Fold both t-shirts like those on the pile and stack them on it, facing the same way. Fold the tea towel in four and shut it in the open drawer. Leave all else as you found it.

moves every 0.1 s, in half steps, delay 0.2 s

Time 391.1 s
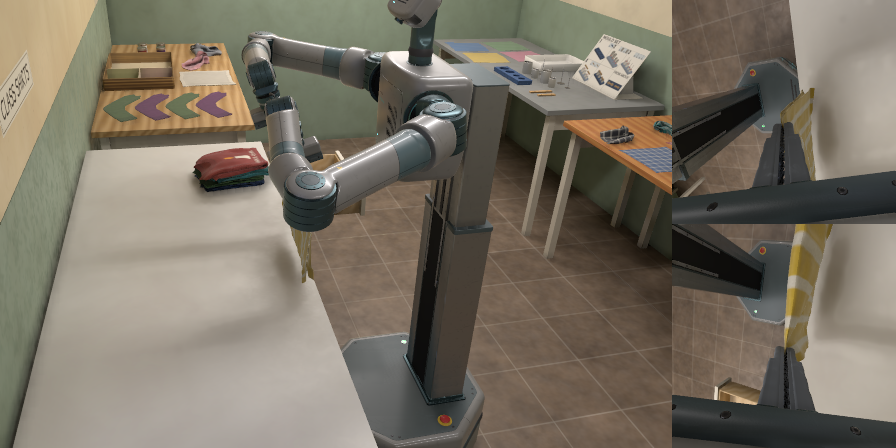C529 R474689689530595504408530476003e446626770 L493690617527596510407529476003e495641529

R557504513502500494500 L557504513502502494500
R555506513502500494500 L555506513502502494500
R551506513500500494500 L551506513500500494500
R538504508 L536504508500500496500
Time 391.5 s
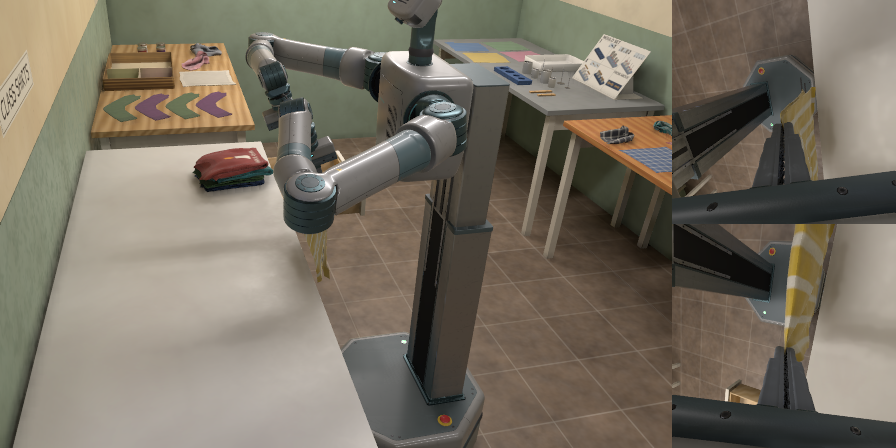C529 R484690691532594505409533476003e447627771 L503690619530595512408532477003e495643529

L520502505
hold
hold
R502498500
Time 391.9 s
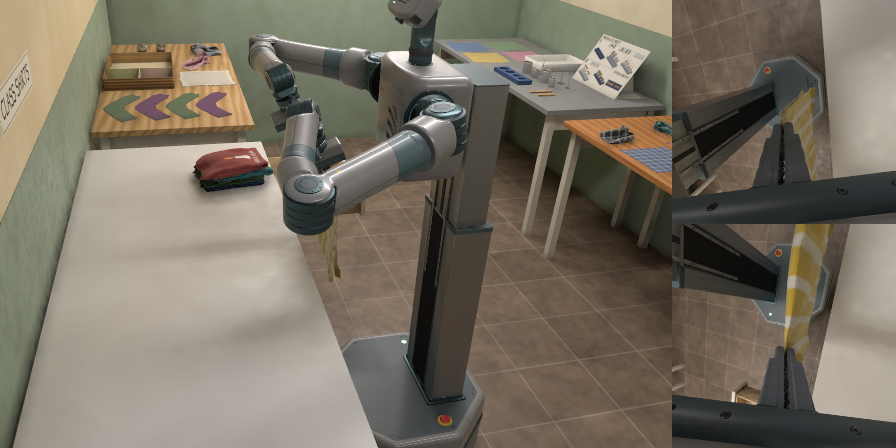C529 R489691693534594505409534476003e447629772 L508691620532594512409534477003e495644530

hold
hold
hold
hold
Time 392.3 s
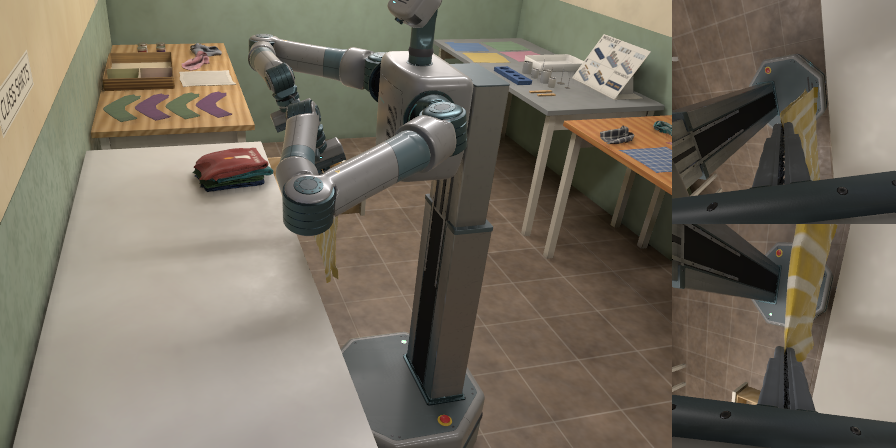C529 R489691693534594505409535476003e447629772 L508691620532594512409534477003e495644530

hold
hold
hold
hold
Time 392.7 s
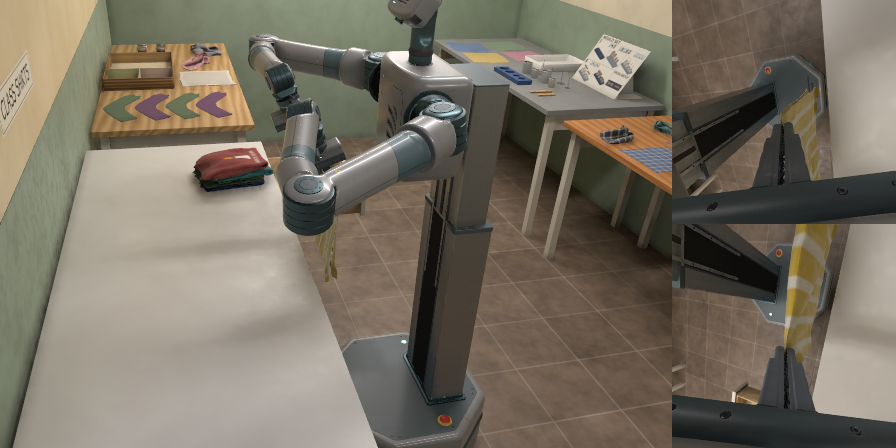C529 R489691693534594505409535476003e447629772 L508691620532594512409534477003e495644530

hold
hold
hold
hold
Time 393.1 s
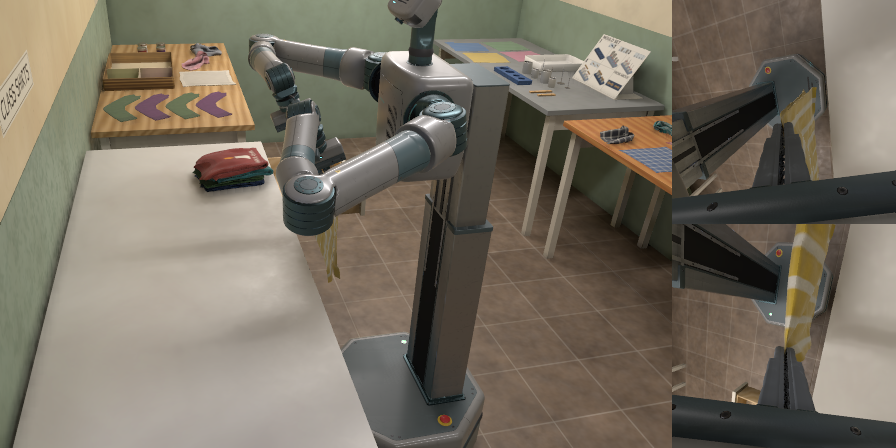C529 R489691693534594505409535476003e447629772 L508691620532594512409534477003e495644530

hold
hold
hold
hold
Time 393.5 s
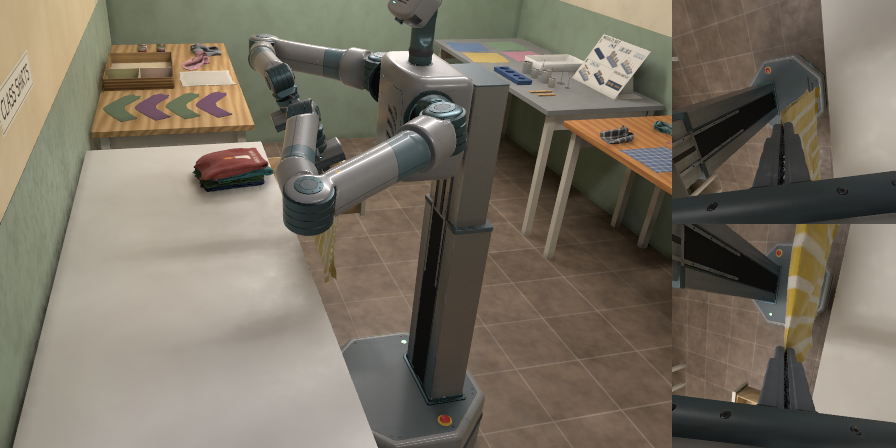C529 R489691693534594505409535476003e447629772 L508691620532594512409534477003e495644530

hold
hold
hold
hold
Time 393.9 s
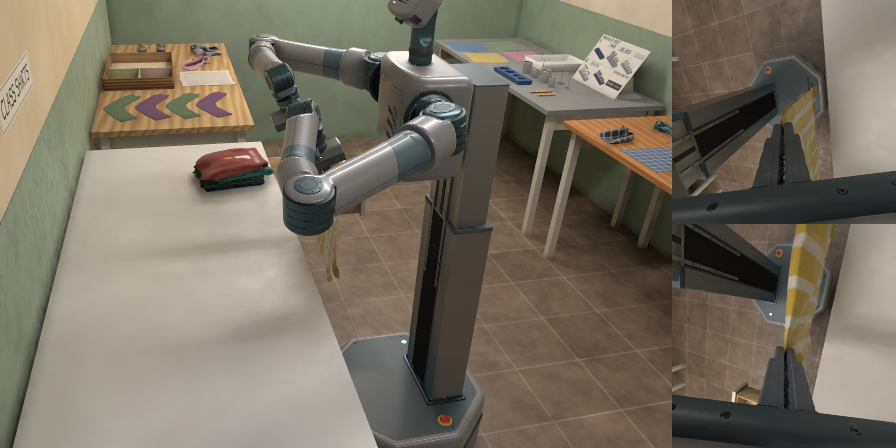C529 R489691693534594505409535476003e447629772 L508691620532594512409534477003e495644530

hold
hold
R504526500 L502522500
R506552500502500500500 L502546500
R506570500e498544496 L502564500
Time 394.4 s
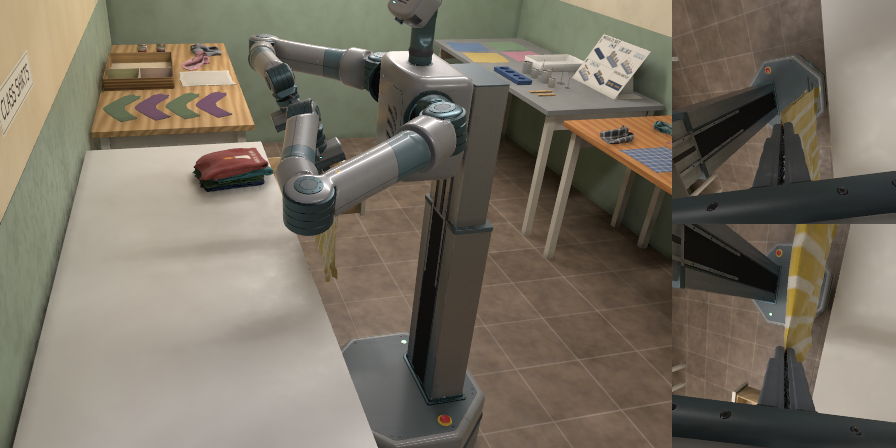C529 R489691693534594505409535476003e447629772 L508691620532594512409534477003e495644530

R504568498e498538496 L502568498
R502562498e502540498 L502564498500500500500
R502556500e504538500 L502558500
R502548500e504534502 L502548500
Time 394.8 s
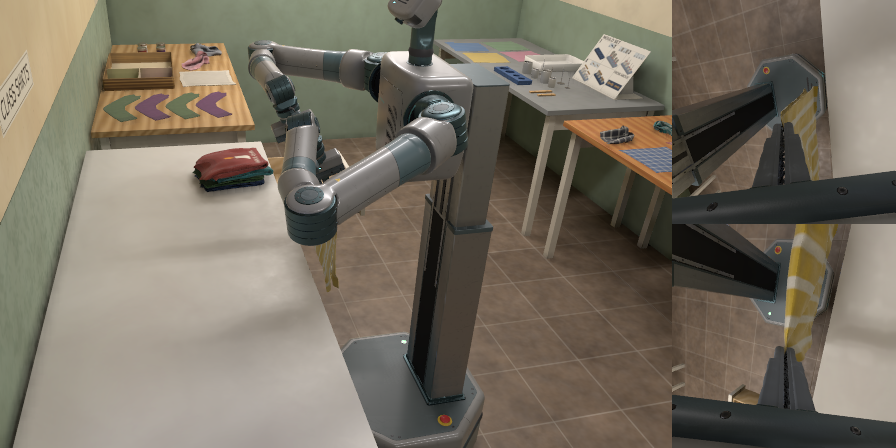C529 R489700693535594506409535476003e447635771 L508700620532594512409534477003e496651530

R502542500e502524500 L502540500
R494530498500500502500e500516500 L492530498
R482522495e500512500 L482522493500500502500
R463516490498500504500 L465518488500500504500
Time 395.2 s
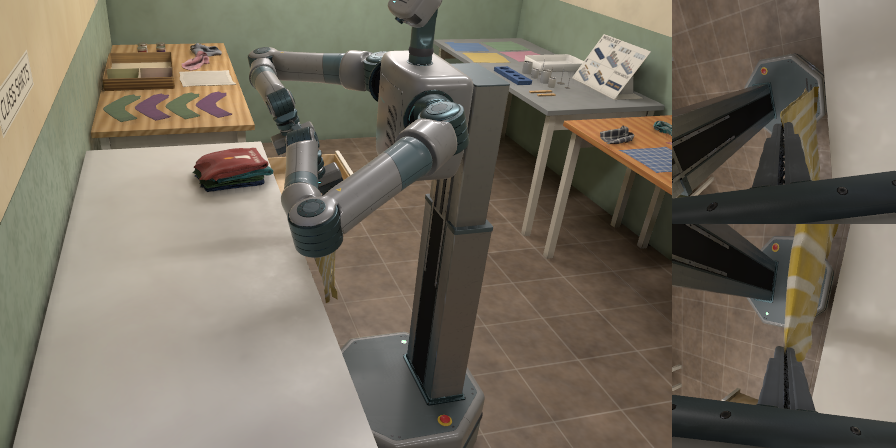C529 R489709693535594506409535476003e447640771 L508709620533594512409535477003e499657530

R447514487498500506500 L449514485498500506500
R433512484498500508500 L433512482498500508500
R425512482498500508500 L423510480498500508500
R421512479498500508500 L421512477498500508500
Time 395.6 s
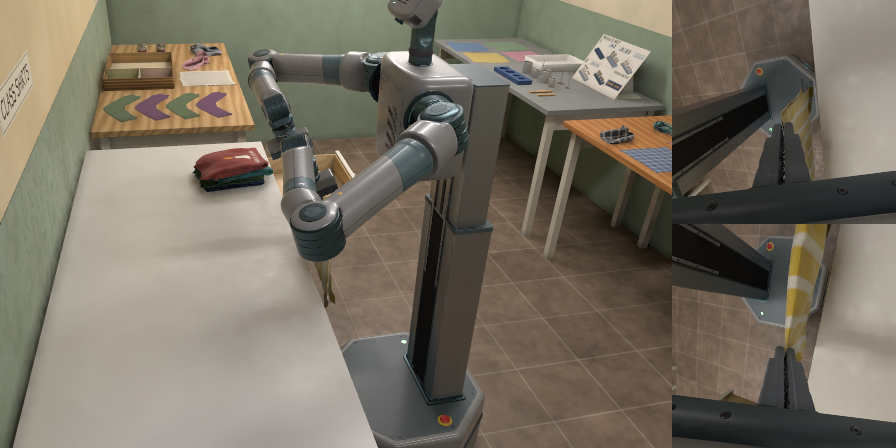C529 R484713691533594505409533476003e448642771 L503713619531594512408533477003e500658529

R421512479500500508500 L423514478498500508500
R425516480500500508500 L427516480500500508500
R429520482 L429520482500500508500
R433524482498500506500 L431524482
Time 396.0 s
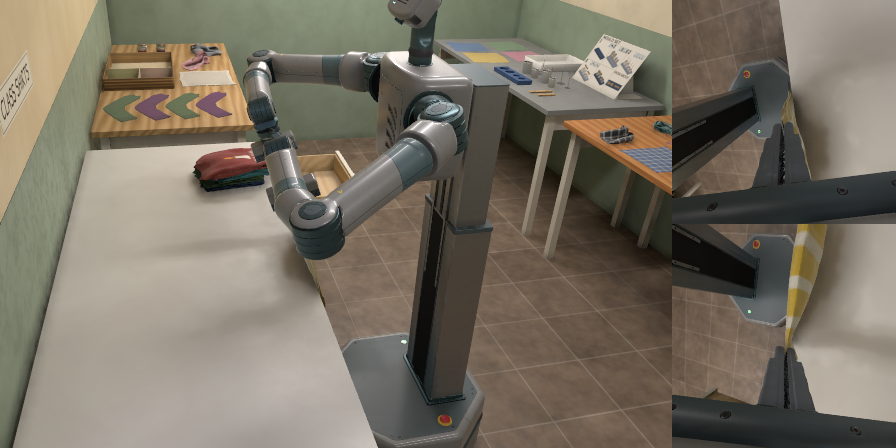C529 R471715688529595504408529476003e447642770 L490715615528596510407529477003e499657529

R433528482498500506500e491506479 L433528482498500506500
R433530482 L433530482
R431532482500500506500 L433532482498500506500
R431534482 L431534482e489506513
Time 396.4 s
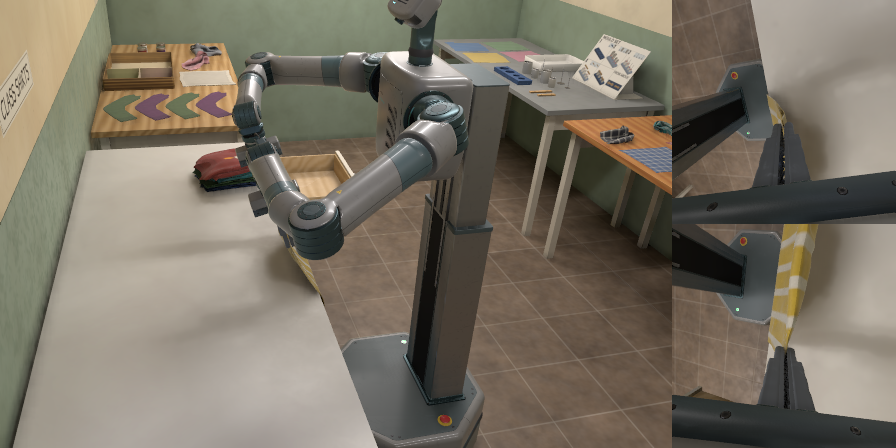C529 R459719685527596504407527475003e446643767 L478719612525596510406527477003e499658530

R433534482500500506500 L431534482500500506500e487504515
R433534482 L431534482e487504515
R433534482 L433534482
R433536482498500504500 L433536482500500504500
